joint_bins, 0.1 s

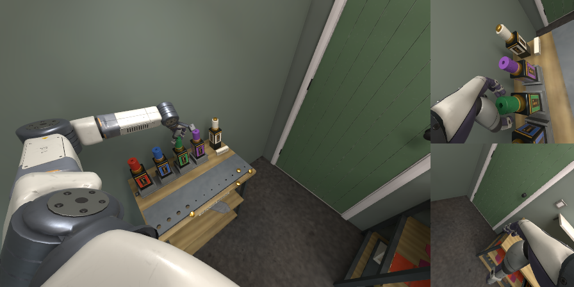R joints -2 142 -33 122 -32 7 163, 428 -456 392, 0 0 -100, 100 0 0, 96, tips 15 -12 123, 21 106 124, 4 106 125, -13 107 122, -28 104 102. L joints 47 78 -58 100 51 -66 37, 506 513 235, -22 21 -95, -95 -25 16, 52, tips 15 -13 124, 23 -80 126, 6 -80 125, -10 -40 66, -21 -39 59. Torso joints 850. Base. Head 32 44. Camera 120 43 765, 61 38 -69, 53 -85 0

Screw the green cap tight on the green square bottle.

128 128 128 128 128 128 128 255 128 128 128 128 128 128 128 128 128 128 128 128 128 128 128 126 127 132 125 131 120 162 137 128 128 128 128 128 128 128 128 128 128 128 128 128 128 128 128 128 128 128 128 128
